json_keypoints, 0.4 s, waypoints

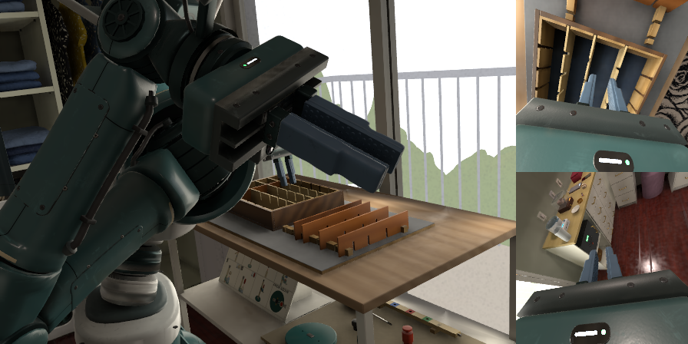R 124 -575 405, 59 -65 -48, -81 -53 -26, 15. L 421 487 114, 7 -23 -97, -95 -31 1, 22. Base. Camera -31 -857 479, 25 94 -23, 95 -28 -11
{"right": {"points": [54.0, -496.3, 462.2, 138.7, -565.1, 409.2, 110.1, -583.9, 399.8]}, "left": {"points": [412.1, 514.9, 230.4, 400.4, 480.4, 114.1, 440.7, 493.8, 113.8]}, "base": [0.0, 0.0, 0.000]}

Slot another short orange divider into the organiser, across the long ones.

{"right": {"points": [54.0, -496.5, 461.6, 138.8, -565.3, 408.7, 110.2, -584.1, 399.3]}, "left": {"points": [439.4, 449.5, 230.3, 413.8, 434.8, 112.1, 455.5, 426.7, 111.7]}, "base": [0.0, 0.2, 0.000]}
